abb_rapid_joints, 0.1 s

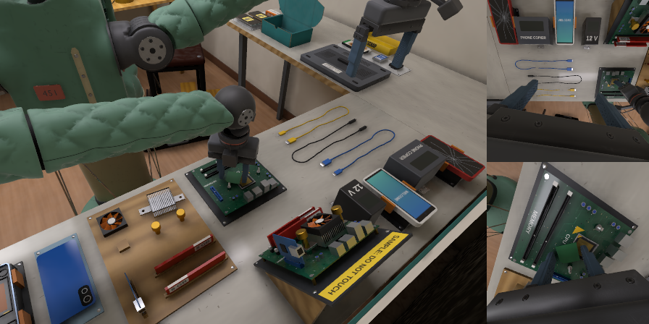R joints 105 -6 -98 99 -77 78 -43, 519 348 32, 0 0 -100, 57 82 0, 48. L joints 6 111 11 104 115 -101 17, 569 642 306, 0 0 -100, 0 -100 0, 110. Torso joints 512. Camera 975 165 583, -64 29 -71, 39 92 3
T_ROB_R: MoveAbsJ [105.0,-6.4,-98.0,98.9,-76.8,78.1,-42.5], vmax, fine, tool0;
T_ROB_R: g_MoveTo 48.5;
T_ROB_L: MoveAbsJ [6.4,111.2,11.0,103.8,114.8,-100.9,17.1], vmax, fine, tool0;
T_ROB_L: g_MoveTo 110.0;
Set_torso [511.8];

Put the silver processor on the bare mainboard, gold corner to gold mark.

T_ROB_R: MoveAbsJ [105.0,-6.4,-98.0,98.9,-76.8,78.1,-42.9], vmax, fine, tool0;
